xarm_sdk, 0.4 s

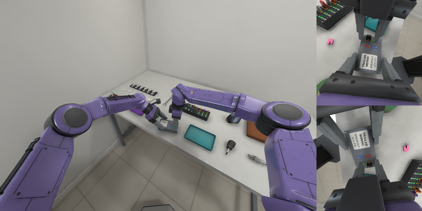R 552 -141 60, 0 0 -100, 95 -31 0, 34. L 563 -70 41, -24 -69 -68, -95 32 0, 69. Camera 134 -6 557, 75 -5 -65, -7 -100 0
right.set_servo_cartesian([551.8, -141.1, 59.9, -179.9, -0.1, 71.7])
right.set_gripper_position(306)
left.set_servo_cartesian([563.4, -69.8, 41.0, 179.7, -47.2, -108.4])
left.set_gripper_position(627)

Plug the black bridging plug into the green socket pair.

right.set_servo_cartesian([551.9, -141.1, 60.0, -179.9, -0.1, 71.7])
left.set_servo_cartesian([562.5, -69.8, 29.8, 179.9, -47.1, -108.4])
left.set_gripper_position(535)
